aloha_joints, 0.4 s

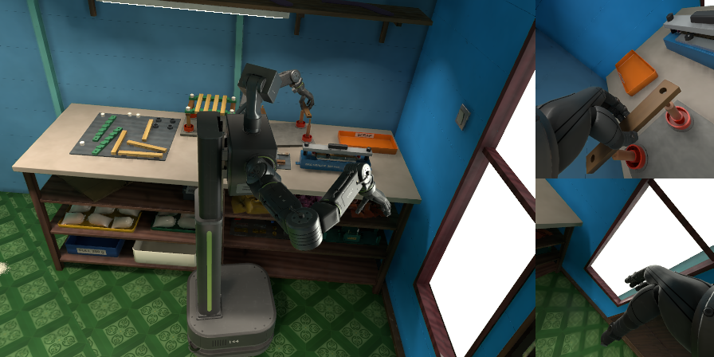R joints 136 79 -119 128 78 -73 50, 452 -300 276, 0 0 -100, 100 0 0, 81, tips 13 -10 103, 18 89 104, 3 90 105, -11 90 102, -24 88 86. L joints 48 84 -38 55 104 -66 -40, 455 669 184, 0 -1 -100, -100 8 0, 23, tips 12 -20 104, 17 -55 106, 4 -55 106, -10 -53 102, -23 -51 92. Torso joints 697. Base. Camera -153 -1295 1184, 17 79 -59, 98 -15 8
[0.837, 1.458, -0.670, 0.952, 1.817, -1.150, -0.701, 0.29, 0.012, -0.020, 0.104, 0.017, -0.055, 0.106, 0.004, -0.055, 0.106, -0.010, -0.053, 0.102, -0.023, -0.051, 0.092, 2.366, 1.383, -2.078, 2.231, 1.365, -1.272, 0.874, 1.00, 0.013, -0.010, 0.103, 0.018, 0.089, 0.104, 0.003, 0.090, 0.105, -0.011, 0.090, 0.102, -0.024, 0.088, 0.086, 0.697, 0.000, 0.000, 0.000]

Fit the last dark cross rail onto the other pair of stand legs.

[0.897, 1.374, -0.653, 0.860, 1.722, -1.173, -0.718, 0.10, 0.012, -0.030, 0.102, 0.017, -0.050, 0.105, 0.004, -0.054, 0.105, -0.011, -0.051, 0.102, -0.023, -0.051, 0.092, 2.367, 1.384, -2.078, 2.233, 1.366, -1.273, 0.874, 1.00, 0.013, -0.010, 0.103, 0.018, 0.089, 0.104, 0.003, 0.090, 0.105, -0.011, 0.090, 0.102, -0.024, 0.088, 0.086, 0.697, 0.000, 0.000, 0.000]
